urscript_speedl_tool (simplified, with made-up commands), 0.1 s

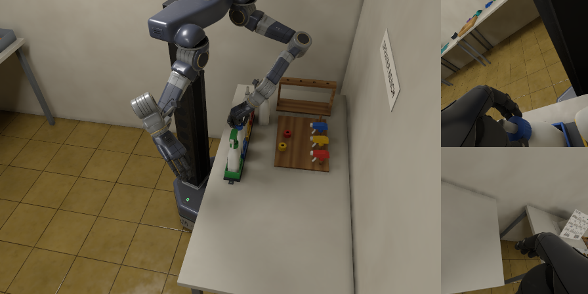R -166 919 834, 0 100 0, 71 0 -70, 96, tips 15 -12 123, 21 106 124, 4 106 125, -13 107 122, -28 104 102. L 57 1134 1283, 0 100 0, 99 0 10, 30, tips 16 -24 124, 24 -68 125, 6 -69 126, -10 -41 57, -22 -41 52. Base. Camera 1331, -2 71 71, 100 3 0

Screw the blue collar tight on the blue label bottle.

right: speedl(in_tool([0.000, 0.000, 0.000, 0.00, 0.00, 0.00]), a=5)
right: rq_move(0)
right: set_thumb([0.000, 0.000, 0.000])
right: set_index([0.000, 0.000, 0.000])
right: set_middle([0.000, 0.000, 0.000])
right: set_ring([0.000, 0.000, 0.000])
right: set_little([0.000, 0.000, 0.000])
left: speedl(in_tool([-0.005, -0.001, 0.001, -0.01, 0.01, 1.67]), a=5)
left: rq_move(216)
left: set_thumb([-0.005, 0.017, 0.010])
left: set_index([0.003, -0.010, 0.001])
left: set_middle([0.000, -0.010, 0.000])
left: set_ring([0.000, 0.000, 0.000])
left: set_little([0.000, 0.000, 0.000])
set_base([0.000, 0.000, 0.00])
